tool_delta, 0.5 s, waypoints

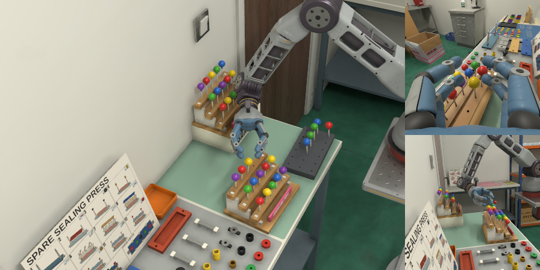R 68 1149 1158, -5 28 -96, -100 1 6, 31, tips 18 -24 146, 18 24 146, -18 24 147, -18 -23 146. Base. Camera 1350, -4 68 73, 100 7 0

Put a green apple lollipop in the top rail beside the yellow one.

R506439439515442531501t500500500i500500500m500500500r500500500
